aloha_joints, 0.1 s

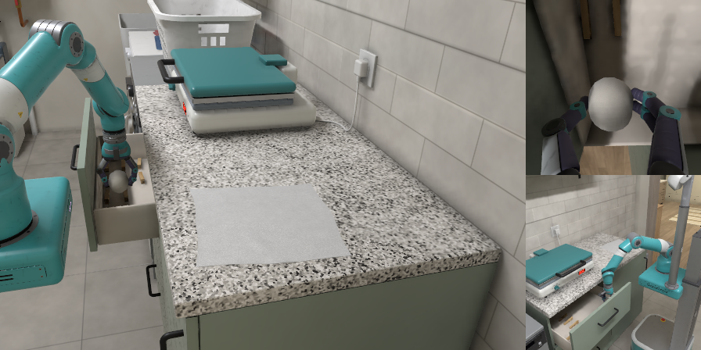R joints -62 60 83 -11 43 50, 275 401 115, 0 0 -100, 100 1 0, 50, tips 0 -36 123, 10 28 123, -10 28 123. Torso joints 535. Camera 308 -814 747, 27 85 -46, 96 -28 4
[-1.078, 1.045, 1.454, -0.192, 0.753, 0.874, 0.47, 0.000, -0.036, 0.123, 0.010, 0.028, 0.123, -0.010, 0.028, 0.123, 0.535]

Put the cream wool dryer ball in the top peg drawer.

[-1.078, 1.154, 1.410, -0.168, 0.669, 0.896, 0.33, 0.000, -0.029, 0.122, 0.010, 0.022, 0.122, -0.010, 0.022, 0.122, 0.535]
